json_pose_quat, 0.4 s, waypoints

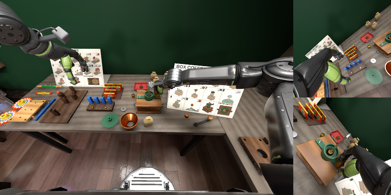R 551 -73 114, 0 -2 -100, 94 34 0, 23, tips 15 28 125, 24 66 125, 6 66 125, -10 40 64, -21 39 58. L 458 288 323, 0 0 -100, -100 2 0, 75, tips 15 -2 125, 24 -92 125, 7 -92 126, -10 -40 66, -21 -39 60. Base. Head 0 47. Camera 103 1 560, 69 0 -73, 0 -100 0
{"right": {"position": [0.551, -0.073, 0.114], "rotation": [0.005, 0.573, 0.820, -0.006], "gripper": 0.023, "thumb": [0.015, 0.028, 0.125], "index": [0.024, 0.066, 0.125], "middle": [0.006, 0.066, 0.125], "ring": [-0.010, 0.040, 0.064], "little": [-0.021, 0.039, 0.058]}, "left": {"position": [0.458, 0.288, 0.323], "rotation": [0.002, -0.701, 0.713, 0.000], "gripper": 0.075, "thumb": [0.015, -0.002, 0.125], "index": [0.024, -0.092, 0.125], "middle": [0.007, -0.092, 0.126], "ring": [-0.010, -0.040, 0.066], "little": [-0.021, -0.039, 0.060]}, "base": [0.000, 0.000, 0.000], "head": [0.004, 0.813]}

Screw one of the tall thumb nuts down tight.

{"right": {"position": [0.551, -0.072, 0.114], "rotation": [0.002, 0.483, 0.876, -0.003], "gripper": 0.003, "thumb": [0.016, 0.040, 0.121], "index": [0.023, 0.059, 0.124], "middle": [0.006, 0.060, 0.123], "little": [-0.021, 0.039, 0.057]}, "left": {"ring": [-0.010, -0.040, 0.065]}}
